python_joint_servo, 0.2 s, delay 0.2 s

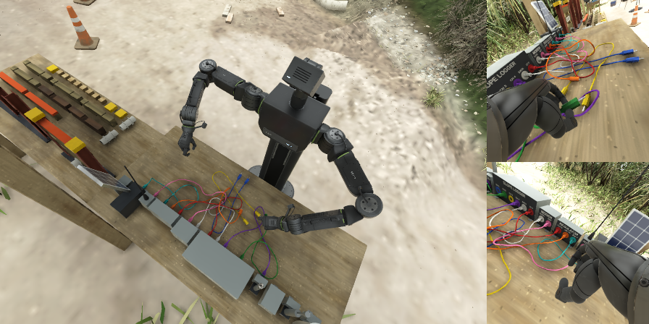R joints 104 104 -113 129 80 -45 26, 392 -349 171, -2 26 -97, 100 9 0, 15, tips 14 20 91, 14 59 92, 5 37 62, -9 34 55, -19 34 49. L joints 88 57 -120 108 117 -26 -24, 422 147 56, -28 -20 -94, -57 82 0, 1, tips 16 -32 89, 15 -53 90, 5 -37 53, -9 -35 48, -18 -35 43. Torso joints 751. Base. Camera 845 171 1182, -48 -23 -85, -56 83 9
right.servo_j([1.814, 1.822, -1.968, 2.251, 1.396, -0.787, 0.461])
right.gripper.move(0.015)
right.move_thumb(0.014, 0.020, 0.091)
right.move_index(0.014, 0.059, 0.092)
right.move_middle(0.005, 0.037, 0.062)
right.move_ring(-0.009, 0.034, 0.055)
right.move_little(-0.019, 0.034, 0.049)
left.servo_j([1.533, 0.999, -2.102, 1.887, 2.040, -0.460, -0.422])
left.gripper.move(0.001)
left.move_thumb(0.016, -0.032, 0.089)
left.move_index(0.015, -0.053, 0.090)
left.move_middle(0.005, -0.037, 0.053)
left.move_ring(-0.009, -0.035, 0.048)
left.move_little(-0.018, -0.035, 0.043)
torso.move(0.751)
base.move(0.000, 0.000, 0.000)

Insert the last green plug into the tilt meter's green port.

right.servo_j([1.814, 1.822, -1.967, 2.252, 1.396, -0.788, 0.461])
right.move_little(-0.018, 0.034, 0.048)
left.servo_j([1.673, 1.045, -2.211, 1.983, 1.662, -0.380, 0.155])
left.gripper.move(0.000)
left.move_thumb(0.018, -0.053, 0.074)
left.move_index(0.019, -0.032, 0.078)
left.move_ring(-0.009, -0.035, 0.047)
